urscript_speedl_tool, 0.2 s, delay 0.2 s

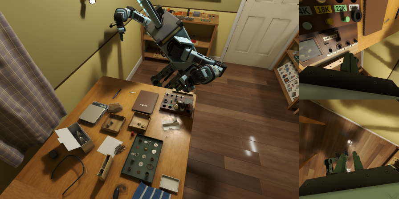R -280 682 1484, -1 100 0, -35 -1 94, 23. L 206 754 818, -42 84 34, -63 -54 55, 1. Base. Camera 843, 0 72 69, 100 0 0

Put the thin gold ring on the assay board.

speedl(in_tool([0.000, 0.000, 0.000, 0.00, 0.00, 0.00]), a=5) # right
rq_move(202) # right
speedl(in_tool([-0.011, -0.077, 0.013, -0.25, 0.10, -0.15]), a=5) # left
rq_move(255) # left
set_base([0.000, 0.000, 0.00])
